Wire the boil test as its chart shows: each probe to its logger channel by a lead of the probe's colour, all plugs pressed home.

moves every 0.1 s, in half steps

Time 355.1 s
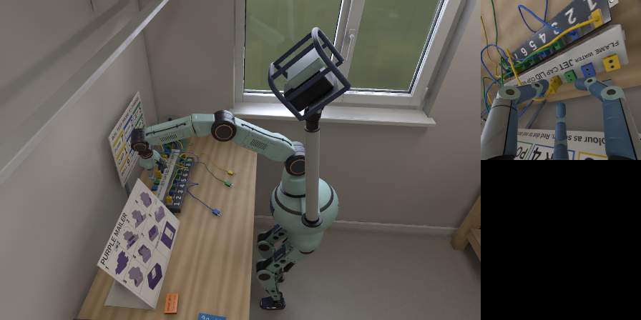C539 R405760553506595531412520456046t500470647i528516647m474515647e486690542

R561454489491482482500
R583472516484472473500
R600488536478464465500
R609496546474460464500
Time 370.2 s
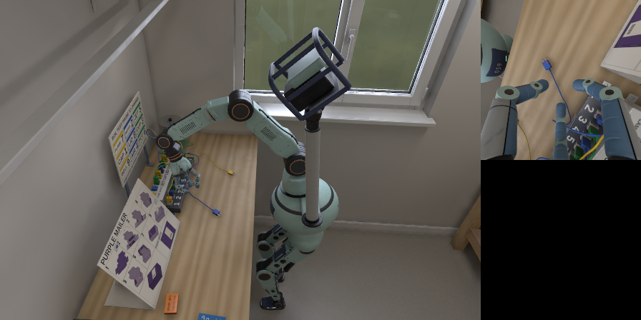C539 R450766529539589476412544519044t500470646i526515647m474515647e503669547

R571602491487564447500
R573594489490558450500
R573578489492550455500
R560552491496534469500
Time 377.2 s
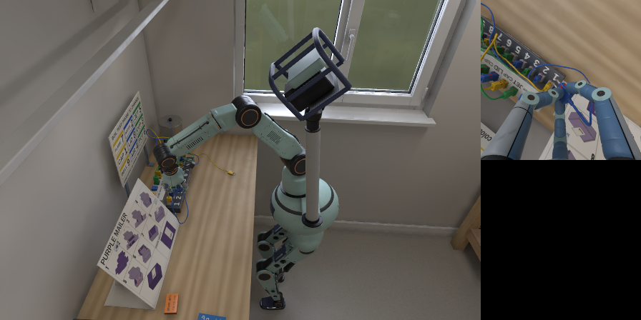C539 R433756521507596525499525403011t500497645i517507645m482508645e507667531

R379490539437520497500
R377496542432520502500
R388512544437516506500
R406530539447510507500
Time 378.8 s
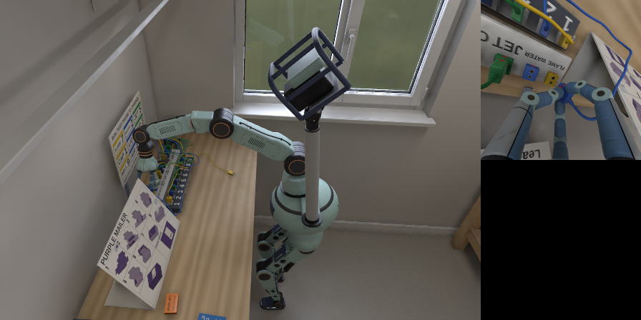C539 R401767533503595468490468406011t500497645i517507645m482508645e484693551

R499508510499492508500
R499508508
R501508503
R500506500
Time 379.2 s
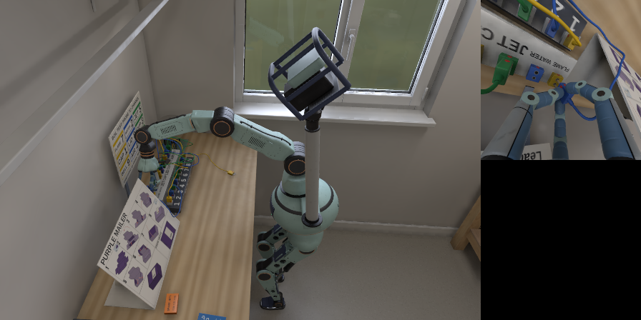C539 R401769534501595468494468406011t500497645i516508645m482508645e485692551

R500506500
R500506500m519495490
hold
R499504502504500501500t500503498
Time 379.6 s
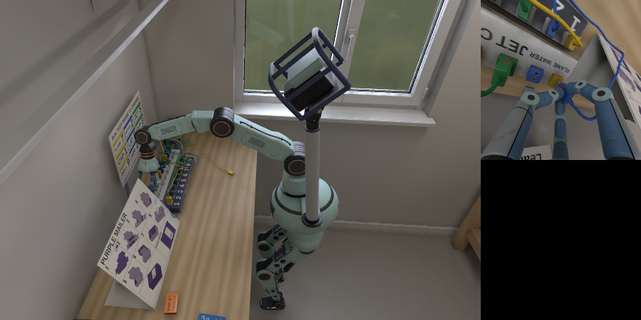C539 R401770534501595468494468405011t500497645i517508645m483509645e485692551

R501504504506500500500
R500504506509500499500
R500504506511500499500
R500506506513500500500
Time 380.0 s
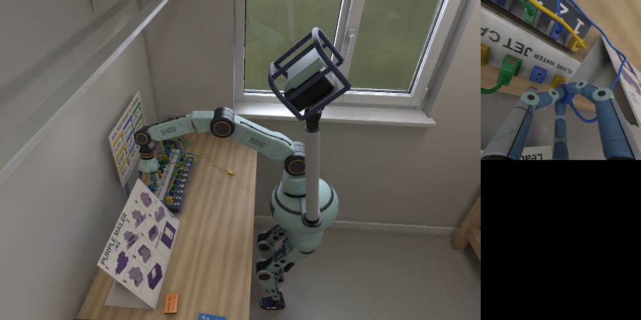C539 R401770535501597474494474404011t500498644i517508645m483509645e485691550

R500506506513500498500
R498506506t500507496i485493493m515493494
hold
hold
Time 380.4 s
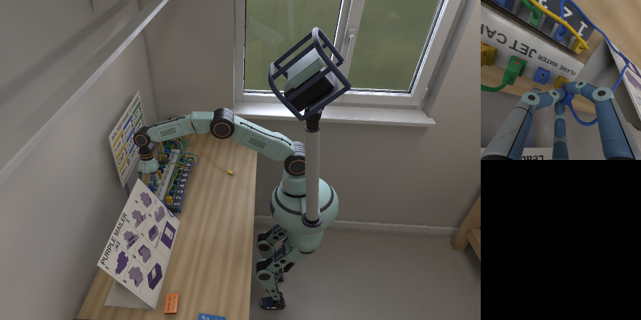C539 R401770536501598478493478403010t500499644i517508645m482508645e485692549

Rm516493493
Rt500506496i484493492m516493492
R502508501i483493492m517493492
R501512503
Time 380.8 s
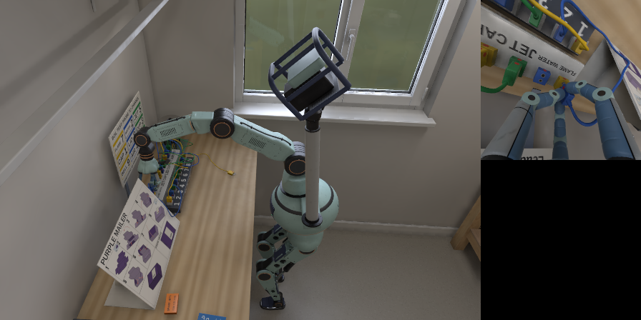C539 R401771536501598478494479403010t500499643i517507645m483508645e485692549

R499512502
R500510500
R500510500
hold
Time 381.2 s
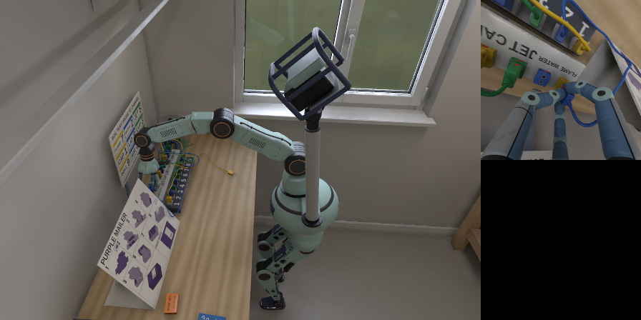C539 R401771536501598478494478403009t500499643i517507645m483508645e485692549

Rm517494491
hold
Rt500508495i479492489m520492489
R498504499t500512492i475490485m524490486
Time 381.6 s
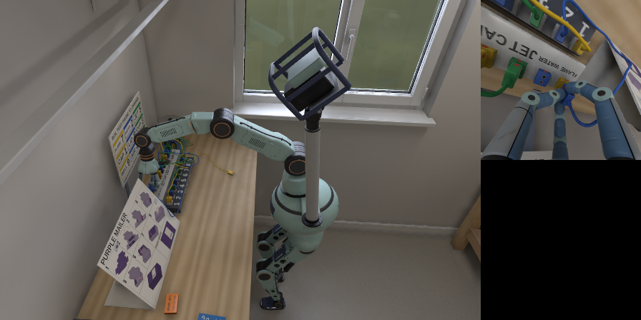C539 R401771536501598478494478403009t500499643i517507645m483507645e485692549

R498500499t500509494i480492490m519492490
Rt500503498i493497497m507497497
Rt500498500i501501500m499501500
Rt500496500i503502500m497502500
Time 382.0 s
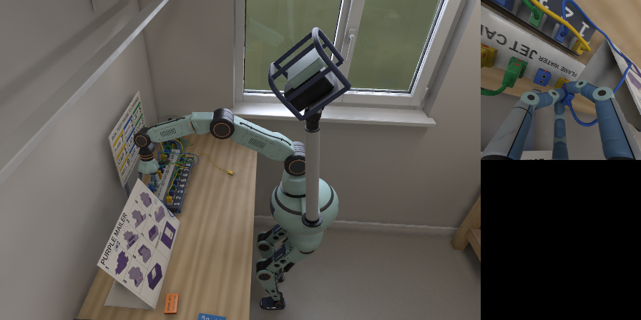C539 R401771536502598479493479403012t500498643i518508645m482508645e484692549

Rt500495500i504503500m496503500
Rt500478502i510508501m489508501
Rt500479503i510508501m491507501
Ri505505501m496504501
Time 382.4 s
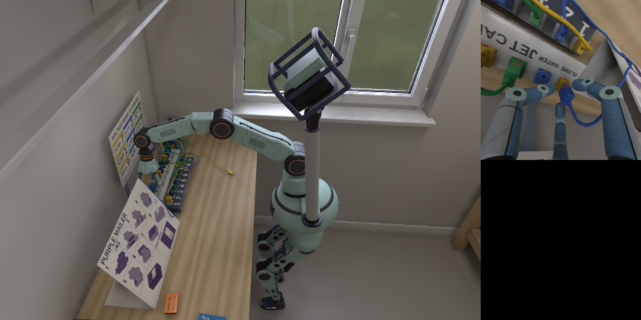C539 R401771536502598479493479402040t500478646i527515646m473515646e484692549

Rt500493502i498500501m503500501
Rt500497501i495498501m505498501
Ri496498500
Rm502499500
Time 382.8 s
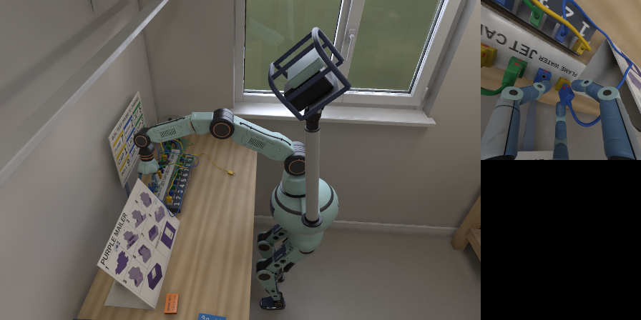C539 R401771536502598479493479402038t500474647i524514647m477513647e484692549

R501500498502498501500t500497500i501500500m499501500
R501498492506488506500i501501500
R503498486512478515500t500497500i503502500m497502500
R503496491516470520500t500498500
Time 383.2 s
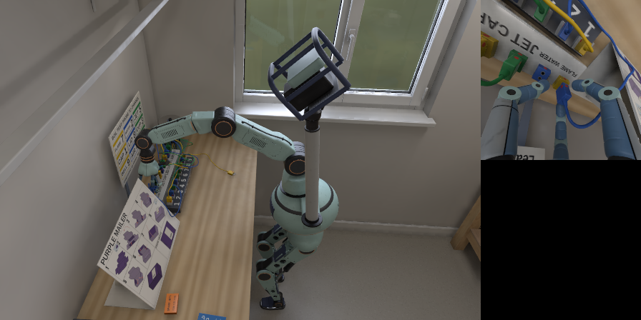C539 R401771534497599485506485401042t500471647i525515647m475515647e486689547

R503496497522466522500t500500499i500500499m499500500
R507496498523462525500t500501500i499499500
R509496493523462525500
R510496491521464524500t500506498i493496498m508496497
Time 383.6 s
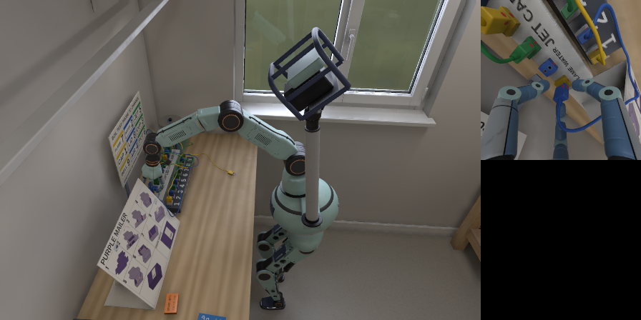C539 R402770534481598498534505406042t500471647i525514647m475514647e493679544

R507496492517470519500t500505500i496498500m505498500
R503498497509484510500t500505500i496498500m504498500
Rt500498501i501501501m499501501
Rt500506498i491495497m509495497
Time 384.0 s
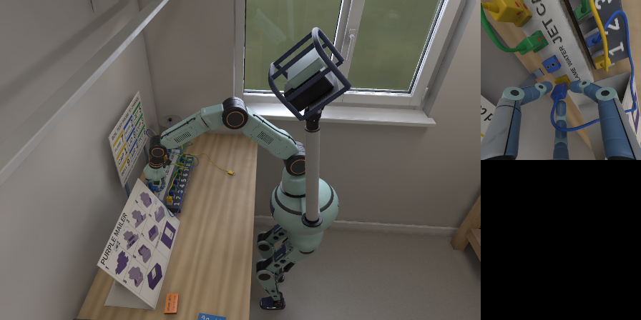C539 R402770533474597501543513411033t500475646i521512646m479512646e497675542

R500500500500500500500t500504500i496498500m504498500
Rt500511501i491495501m509494501
Rt500509501i494496501m506496501
Rt500505498i493496497m507496497
